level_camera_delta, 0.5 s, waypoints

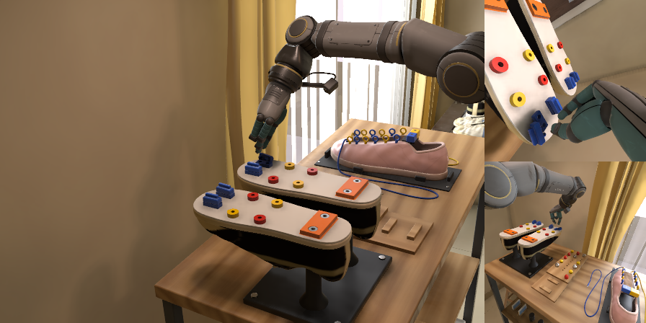R 12 413 961, -30 95 12, -46 -3 -89, 2, tips 12 30 105, 13 51 105, 6 36 62. Base. Camera 612, -2 42 91, 100 6 0

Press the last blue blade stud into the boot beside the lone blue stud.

R500511500500500500498t501510498i502489498m500500499 B500500500
